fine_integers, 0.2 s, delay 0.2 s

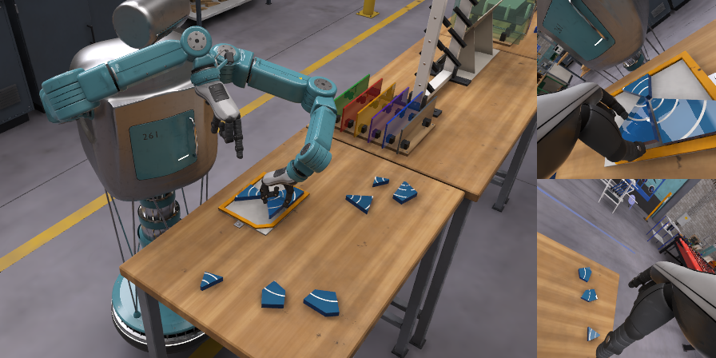R 485 16 372, 0 0 -100, 100 0 0, 72, tips 15 -12 123, 15 106 124, 6 44 75. L 404 217 46, 0 0 -100, 74 67 0, 28, tips 15 -17 124, 15 -76 125, 6 -44 63. Base. Camera 1354 -453 1028, -66 44 -61, 54 84 3
48493,1638,37239,-22216,-22199,21,7198,1511,-1229,12299,1549,10552,12379,607,4388,7459,40352,21687,4617,-12783,-28670,48,2842,1518,-1703,12419,1466,-7647,12528,629,-4444,6278,0,0,0

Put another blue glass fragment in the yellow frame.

48464,1606,37253,-22217,-22197,18,7179,1500,-1198,12309,1569,10561,12423,618,4402,7382,40267,21699,3803,-12766,-28672,45,1318,1618,-3070,12216,1614,-6310,12333,629,-4446,6268,0,0,0
